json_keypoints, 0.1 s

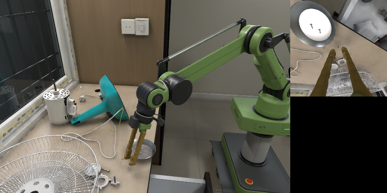R 700 -775 54, 23 -26 -94, 76 65 1, 22. Camera 1252 -644 606, -88 -12 -46, -13 99 0
{"arm": {"points": [673.1, -743.6, 167.1, 684.1, -788.3, 54.3, 716.2, -761.2, 54.5]}}

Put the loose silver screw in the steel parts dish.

{"arm": {"points": [678.9, -750.9, 143.9, 690.1, -795.7, 31.2, 722.1, -768.5, 31.4]}}
